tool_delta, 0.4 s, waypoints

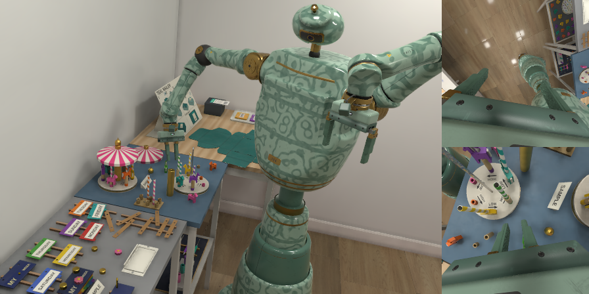R -124 861 1694, 15 93 -35, -92 0 -39, 26. L 377 446 1021, 0 100 0, -65 0 76, 110. Base. Camera 948, 4 42 91, 99 -11 0

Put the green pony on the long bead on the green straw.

R494500512500499500500 L500500500 B500500500
